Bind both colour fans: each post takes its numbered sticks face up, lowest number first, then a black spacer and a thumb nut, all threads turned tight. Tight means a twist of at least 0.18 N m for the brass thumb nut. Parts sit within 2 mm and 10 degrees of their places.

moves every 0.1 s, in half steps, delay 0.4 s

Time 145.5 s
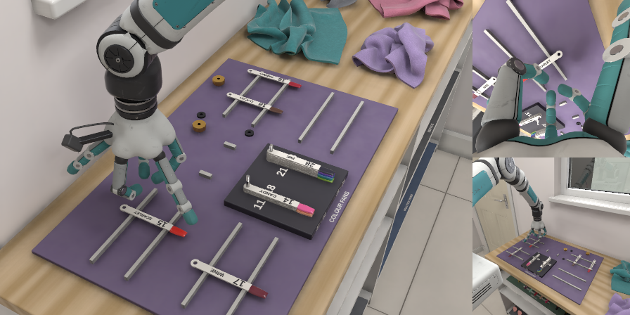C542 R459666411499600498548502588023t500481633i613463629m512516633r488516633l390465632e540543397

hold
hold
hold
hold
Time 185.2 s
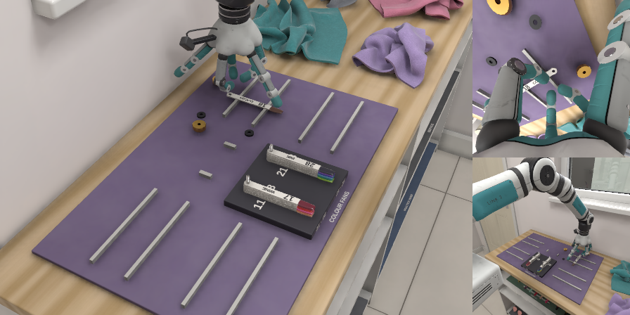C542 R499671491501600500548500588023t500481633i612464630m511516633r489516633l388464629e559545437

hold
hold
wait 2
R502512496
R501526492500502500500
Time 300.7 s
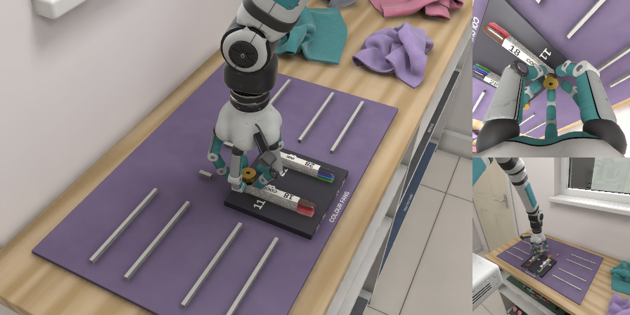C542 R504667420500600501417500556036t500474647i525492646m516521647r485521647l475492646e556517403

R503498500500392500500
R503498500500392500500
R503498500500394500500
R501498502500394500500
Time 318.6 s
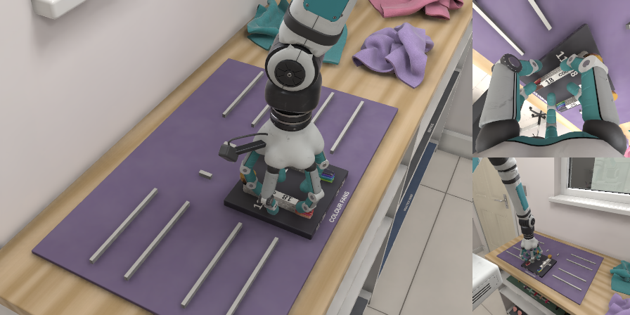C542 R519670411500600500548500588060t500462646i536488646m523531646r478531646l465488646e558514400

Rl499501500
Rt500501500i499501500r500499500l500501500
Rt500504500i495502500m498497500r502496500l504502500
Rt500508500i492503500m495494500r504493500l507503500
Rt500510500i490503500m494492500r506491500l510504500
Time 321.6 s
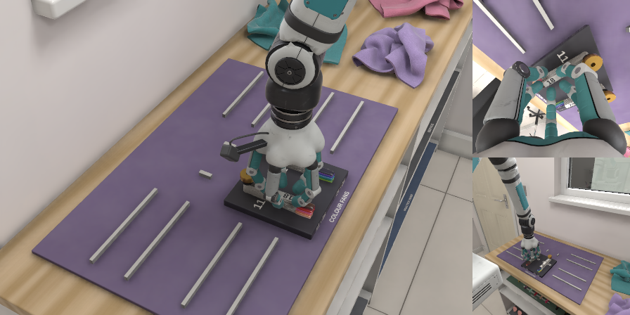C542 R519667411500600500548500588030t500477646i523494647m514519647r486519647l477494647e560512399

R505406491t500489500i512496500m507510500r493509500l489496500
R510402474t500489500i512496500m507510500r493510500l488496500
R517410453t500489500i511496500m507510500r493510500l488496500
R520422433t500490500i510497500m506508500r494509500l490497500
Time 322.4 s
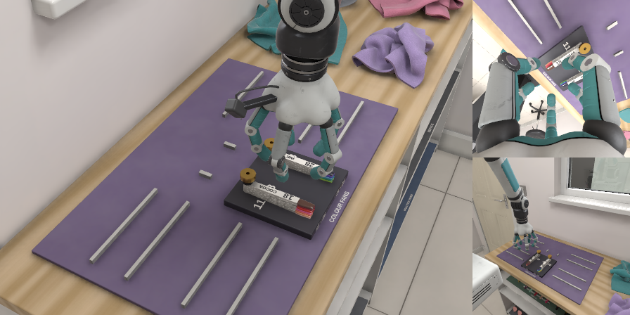C542 R521641403500600500548500588070t500457647i541487646m525535647r475535647l459487647e577496392

R508482475
R506490488
hold
R503500500500500500500
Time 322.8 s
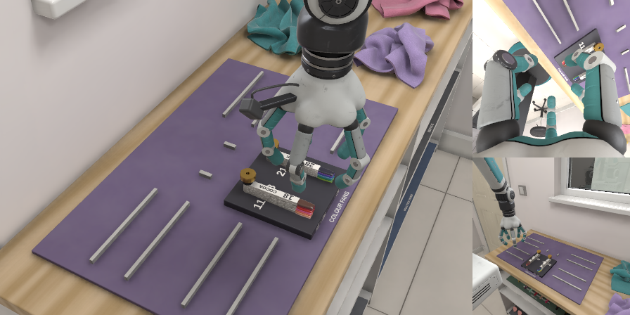C542 R526632390500600500548500588079t500452647i546485647m528538647r472539647l455485647e589490385

R501500502
hold
Rl499500500
Rt500494502i509497502m504505502r496505502l490497502
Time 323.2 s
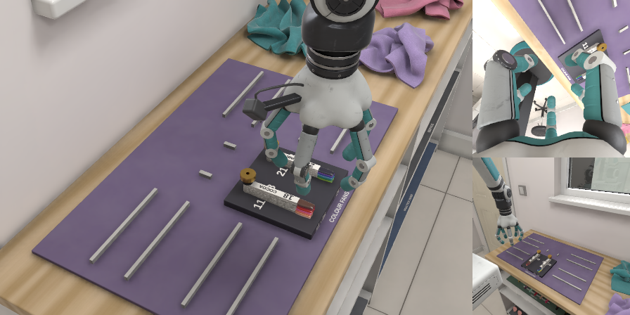C542 R526630387500600500548500588079t500452647i546485647m528538647r472539647l455485647e591489383

Rt500481503i528491502m512516503r488516503l471491501
Rt500469502i546485496m520527501r481525502l449483493
Rt500465498i554482483m520527498r482525499l444481481
Rt500477497i535489486m514520497r485520497l461487482
Rt500488497i518494489m507510497r492511497l484495490
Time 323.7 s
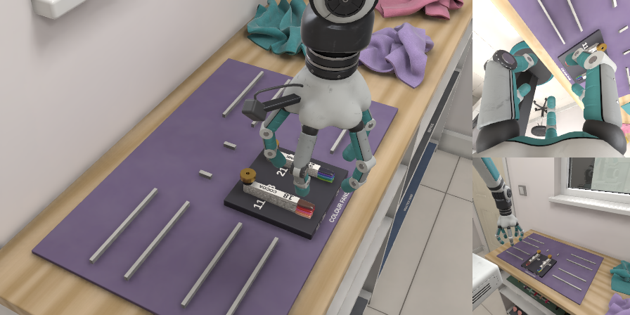C542 R526630387500600500548500588086t500449648i550484648m530541648r470541648l450484648e591489383

Ri510497492l492498494
Ri508497493
Rt500505500i506498495m499499500r500499500
R502500503t500511500m497496500r503496500
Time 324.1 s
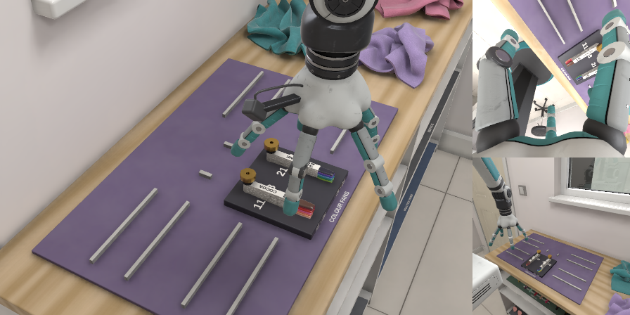C542 R526630387500600500548500588158t500412647i604466636m551570648r449570648l392465633e591489383

R502502506t500512500m495493500r505494500
R503506507t500510500m494492500r506492500
R502508509t500507500m494492500r506492500
R503508510t500505500m494492500r506491500
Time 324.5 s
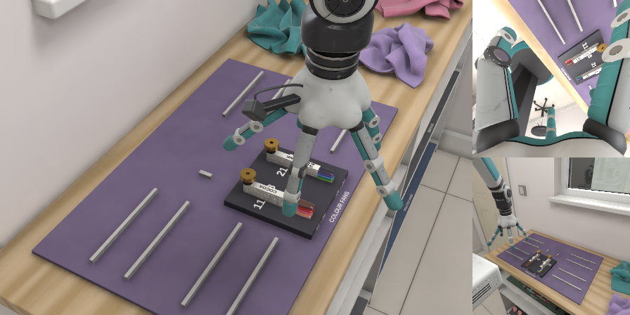C542 R526630387500600500548500588158t500413647i613463629m552571647r448572647l389464631e591489383

R503510513t500504500m494491500r506492500
R504512515t500504500m493491500r506492500
R502514516t500506500m493491500r506492500
R501514517t500507500m493491500r506492500
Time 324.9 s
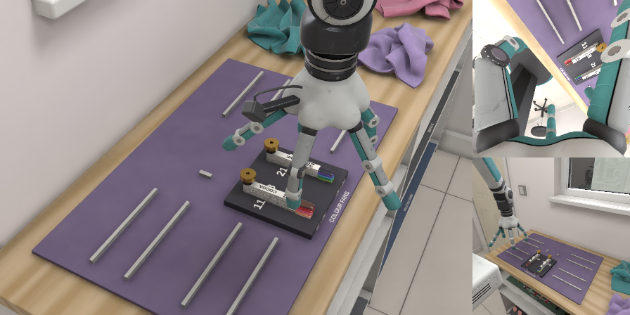C542 R526632389500600500548500588135t500426647i613463629m545562647r455562647l389464631e590489384

R502516519t500507500m493491500r506491500
R502518522t500507500m493491500r506491500
R503520523t500508500m493490500r507491500
R502520522t500508499m493490498r507491499
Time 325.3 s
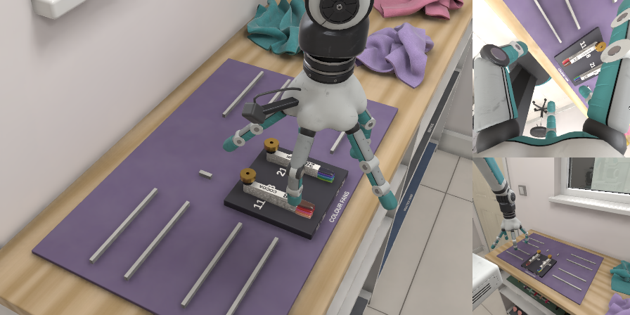C542 R526635392500600500548500588111t500433647i613463629m536550647r463551647l389464631e587491385

R502520522t500508500m493490494r507491497
R502522522t500508500m493490490r507490493
R503522520t500510500m494491488r506491490
R503522520t500511497m494492491r506491489
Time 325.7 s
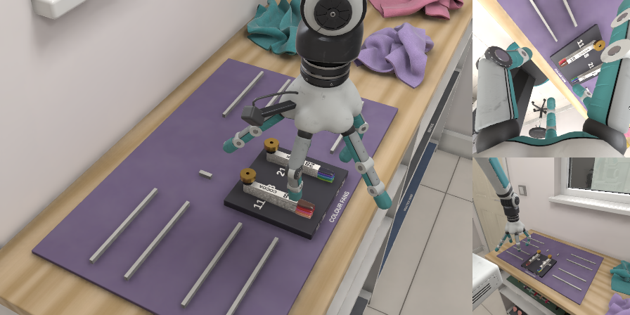C542 R526640397500600500548500588087t500443647i613463629m528539647r471541647l389464631e583493388

R503522520t500511493m494492495r506492492
R503522520t500511490m498497499r506492496
R503522520t500511489m498497500r502497499
R502524519t500510492m498497500r502497499
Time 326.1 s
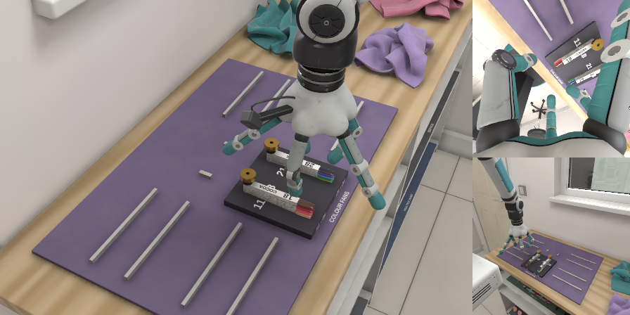C542 R526644400500600500548500588063t500452647i613463629m520527635r478530639l389464631e580495390

R501524517t500509496r502497500
R502524516t500502501m499499499r501498499
R504526515t500497502i498501502m498497498r503497498l501500500
R503526513t500496500i499500500m500499500r501499500l499499498
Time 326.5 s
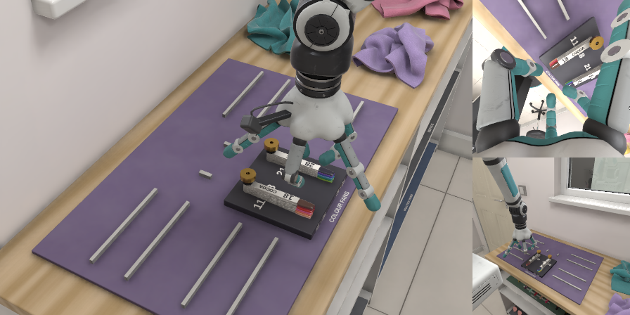C542 R526649404500600500548500588043t500467635i613463629m516522633r484522633l389464631e575498392

R502524512t500501498i500500499l498499498
R503522507t500506498i501500499
R502520506t500505498i501500500m499499499r500499499l497499497
R504520505t500502500i501500500m500501500r499500500l497499497
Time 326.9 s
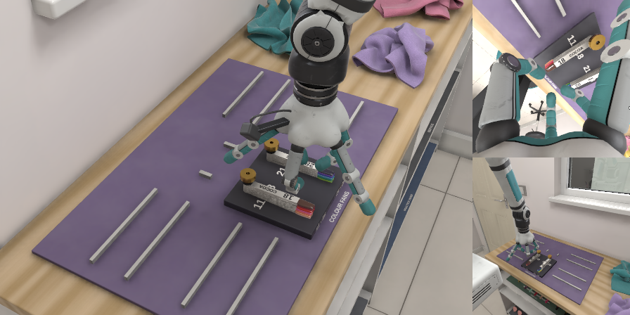C542 R526655408500600500548500588036t500470634i612464630m514519632r486520632l390464632e571501395

R502518503m499500500r500500499
R501514502t500501501m500501501r500501501
R501512502l497499497
R503510500
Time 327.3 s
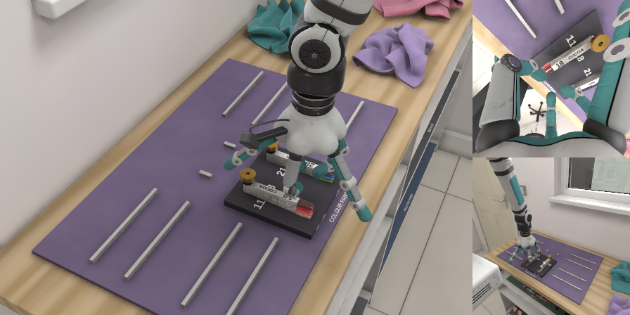C542 R526660409500600500548500588033t500474632i613463629m514519632r486519632l389464631e567504397

R503510500
R503510500
R501508502
R501506502
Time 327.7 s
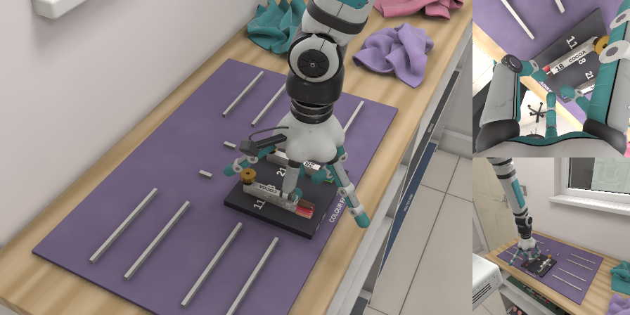C542 R526664409500600500548500588033t500475633i613464629m514520633r486520633l389464631e564507398

R501504502
R503504500
R503504500
hold
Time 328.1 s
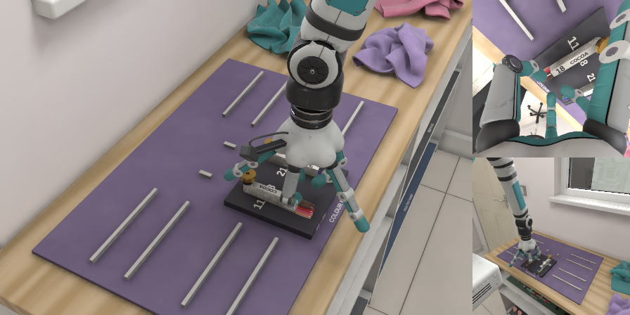C542 R526666409500600500548500588033t500475633i613464629m514520633r486520633l389464630e563509399

hold
hold
R503512500
R503528500
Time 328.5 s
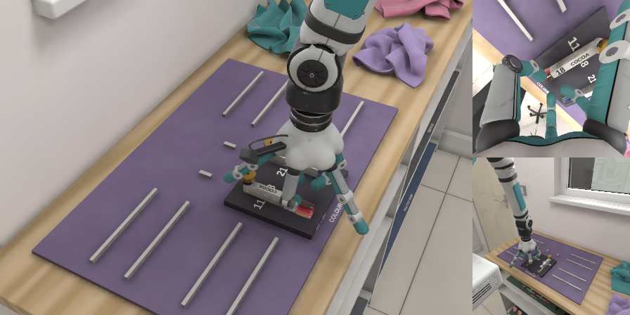C542 R526667409500600500548500588033t500475633i613464629m514520633r486520633l389464630e562510399

R501534502
R501532502
R504526502
R503518500
R503508500
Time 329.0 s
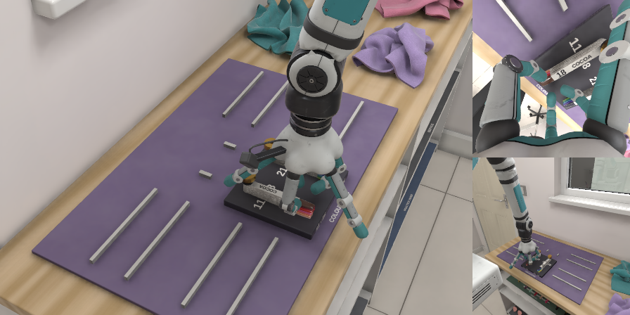C542 R526671409500600500548500588033t500475633i613464629m514520633r486520633l389464630e559513400

hold
hold
Rt500502500m499498500r501498500l499500499
Rt500505500m497496500r503495500
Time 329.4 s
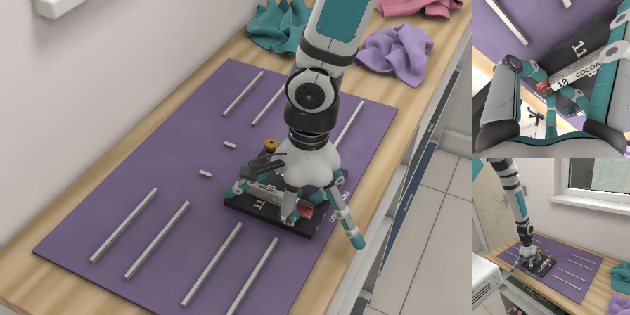C542 R526676409500600500548500588033t500475633i613464629m514520633r486520633l389464630e556516401

Rt500505500m497495500
Rt500505500m497495500r503495500
Rt500500499m500499499r501499499
Rt500502498i499500501m498498498r502498498l499499498
Rt500505497i496501504m497496497r503496497l501500501
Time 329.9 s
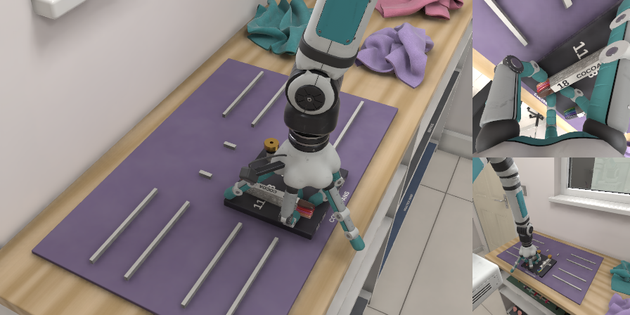C542 R526676409500600500548500588029t500477633i613464629m513518633r487519633l389464631e556517401

Rt500506497i493502506r503495497l505501504
Ri493502506l506502505
Rt500504498i494502505r502498499l506502505
Ri494502505m499498499r502498499l506502504
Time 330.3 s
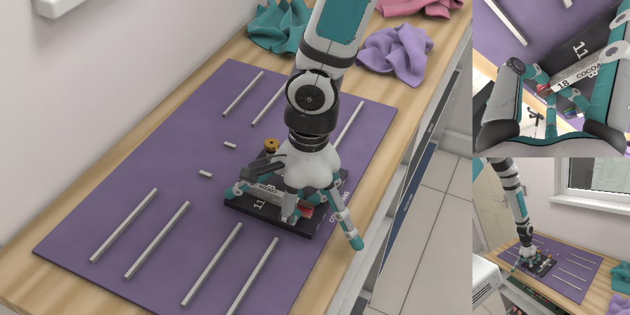C542 R526676409500600500548500588020t500481632i613464629m510514632r489514632l391464632e556517401

R503496500t500504498i494502505
R503492500i494502505l503501502
R503490500i494502505m499498499l505502503
R501488502t500502499m499499500r500498499l505502503
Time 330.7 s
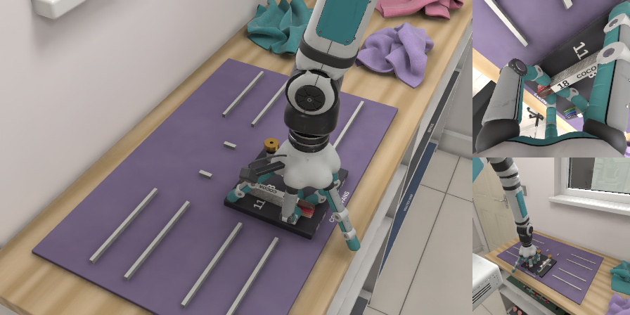C542 R526676409500600500548500588014t500484631i607465634m508512630r492512631l397466637e556517401

R501486502i498501502r500498500l503501502
R503486500t500501500i501500499m500499500r500499500l501501501
R503484500i504499497r500499500l499500499
R501484502t500499501i506498495m501500501r499500501l495498496
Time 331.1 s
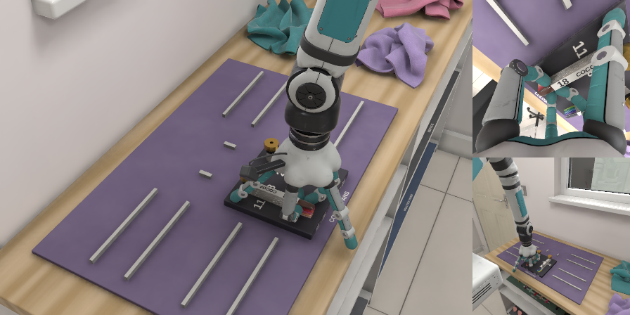C542 R526675409500600500548500588013t500485631i601467639m508512631r492512631l404468642e557515400

R501480502l491497493
R503478500i504498496m501501500r499500499l489496492
R503486500i508497493r499501500l487496490
hold
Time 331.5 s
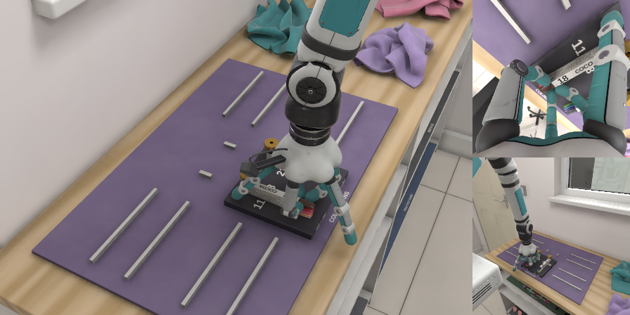C542 R526673409500600500548500588014t500485632i602467638m508512633r492513633l404469642e558514400

hold
hold
R503476500t500498500m501502500r499502500
R503450500t500495500m503504500r497505500
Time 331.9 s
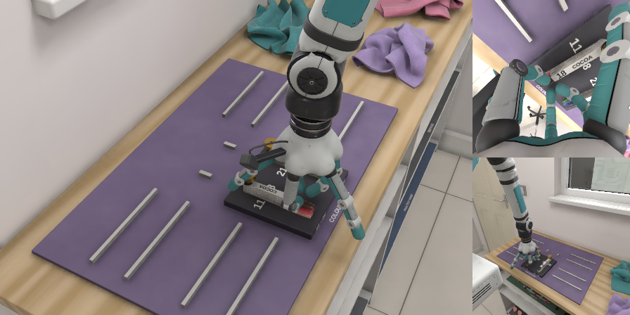C542 R526670409500600500548500588015t500484633i609464632m509513632r490512632l391464632e560511399

R503420498t500492500m505507500r495507500
R503402495t500490500m506509500r494509500
R510396477t500489500m507510500r493509500
R515402458t500489504m507510504r493510504
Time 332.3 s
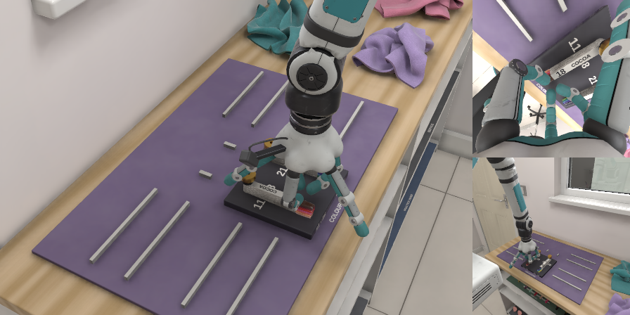C542 R526667409500600500548500588018t500483633i612463630m510514632r490514633l388463630e561510399

R520416435t500489507m507510508r493510508
R524432422t500489511m507509512r494509511
R524448427t500489510r494509510
R519460441t500491507m506508507r494508507
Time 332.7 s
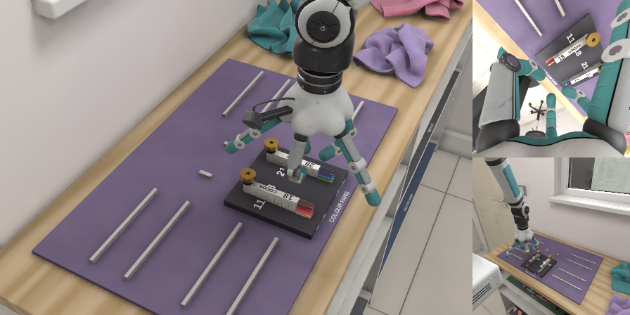C542 R527647406500600500548500588042t500471633i612463630m517523632r483523633l388463629e575498394

R515472458t500494503r496505503
R512482473
R506492488
hold
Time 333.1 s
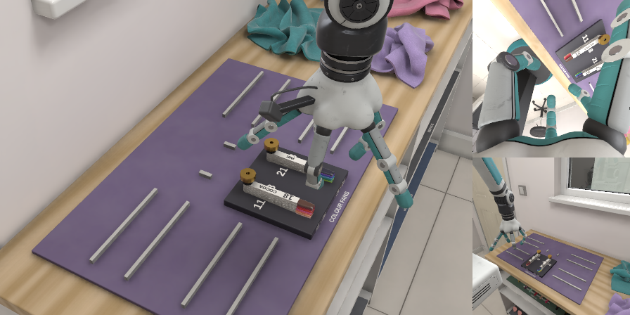C542 R531633391500600501548499588070t500457645i612463630m525534644r475535645l388463629e591489385

hold
R501498502
hold
hold
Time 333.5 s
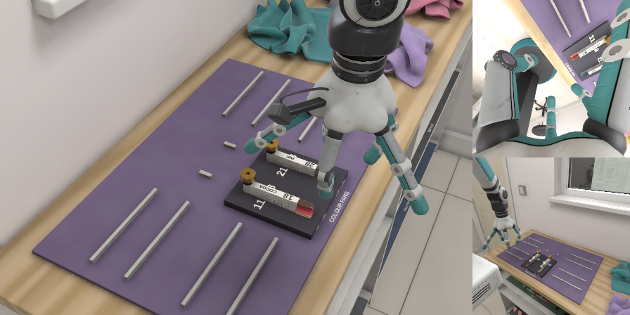C542 R533630385500600500548500588079t500452647i612463630m528539647r472539647l388463629e596487382

hold
hold
hold
hold
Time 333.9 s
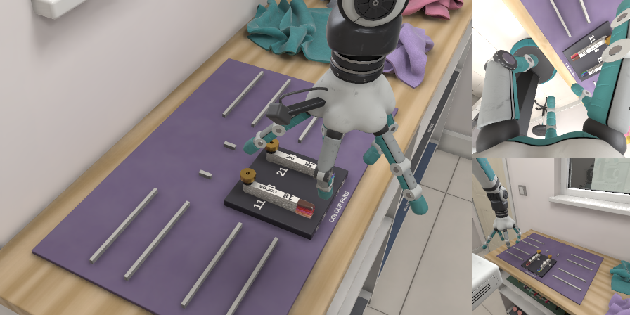C542 R533630385500600500548500588079t500452647i612463630m528539647r472539647l388463629e596487382

hold
hold
hold
hold
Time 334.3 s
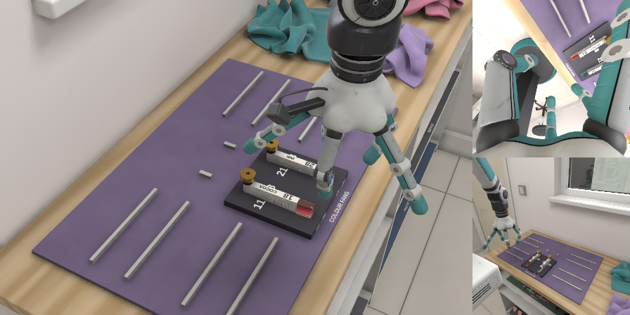C542 R533630385500600500548500588079t500452647i612463630m528539647r472539647l388463629e596487382

done
